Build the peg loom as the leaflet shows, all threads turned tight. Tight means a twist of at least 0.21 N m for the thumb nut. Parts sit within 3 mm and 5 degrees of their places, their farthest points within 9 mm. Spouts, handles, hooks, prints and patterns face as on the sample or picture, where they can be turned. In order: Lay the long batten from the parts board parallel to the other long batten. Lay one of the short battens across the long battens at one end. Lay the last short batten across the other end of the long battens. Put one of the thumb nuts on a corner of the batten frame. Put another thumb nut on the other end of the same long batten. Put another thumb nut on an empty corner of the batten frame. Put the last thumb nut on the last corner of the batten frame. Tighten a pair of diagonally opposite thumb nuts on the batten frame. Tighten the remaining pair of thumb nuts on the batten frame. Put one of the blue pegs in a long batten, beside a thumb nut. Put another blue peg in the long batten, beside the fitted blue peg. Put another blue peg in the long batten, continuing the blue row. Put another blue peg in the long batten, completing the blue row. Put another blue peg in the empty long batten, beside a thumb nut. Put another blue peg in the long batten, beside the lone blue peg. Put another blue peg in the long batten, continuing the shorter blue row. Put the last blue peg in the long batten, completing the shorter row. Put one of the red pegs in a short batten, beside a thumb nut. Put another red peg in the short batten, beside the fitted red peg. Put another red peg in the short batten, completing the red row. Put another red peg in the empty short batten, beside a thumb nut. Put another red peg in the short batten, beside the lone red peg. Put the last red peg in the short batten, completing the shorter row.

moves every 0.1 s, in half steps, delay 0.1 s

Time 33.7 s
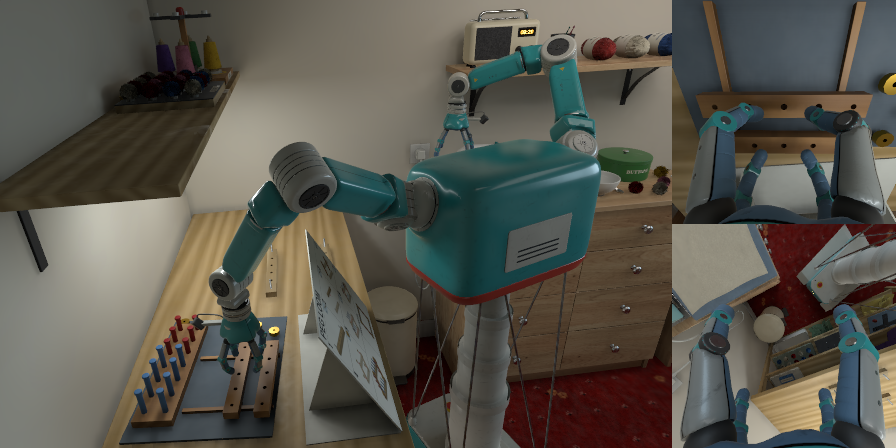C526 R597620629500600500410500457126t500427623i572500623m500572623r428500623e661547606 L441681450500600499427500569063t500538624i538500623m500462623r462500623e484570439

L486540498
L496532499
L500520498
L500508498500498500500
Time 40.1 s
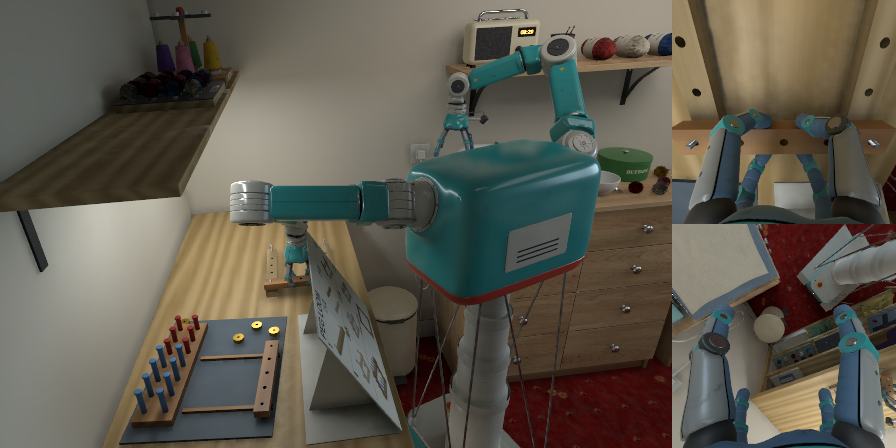C526 R597621629500600500410500457126t500427623i572500623m500572623r428500623e661547606 L466689544501600500561499579041t500526623i527500622m500471622r471500623e452599483

Lm497531485
Lm497531484
Lm497531484
Lm497531484
L502498498t500483493i477500490m498524490r525500489
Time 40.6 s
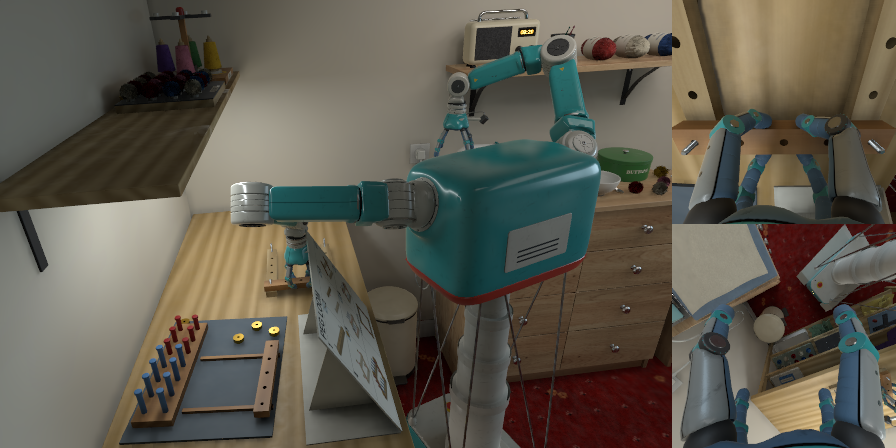C526 R597621629500600500410500457126t500427623i572500623m500572623r428500623e661547606 L466690545501600500561499579041t500526623i527500622m500471622r471500622e452600484

Lt500494498i492500497m499509497r509500497
Lt500501500i501500500m500499500r499500500
Lt500502500i502500500m500498500r498500500
L500494498t500503500i503500500m500497500r497500500
L500480498t500504500i503500500m500497500r497500500
L497462496500498500500t500510500i509500500m500491500r491500500
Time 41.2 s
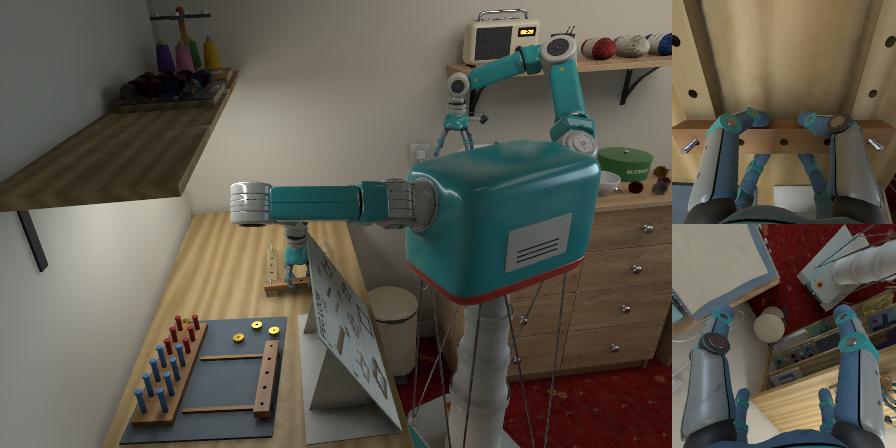C526 R596621630500600500410500457126t500427623i572500623m500572623r428500623e661547606 L466690544501600500561499579049t500530623i530500623m500468623r468500623e452600483

L483452483500496500500
L463452464500492500500t500506500m500495500r496500500
L446464442500478500500m500499500
L433476426500464500500
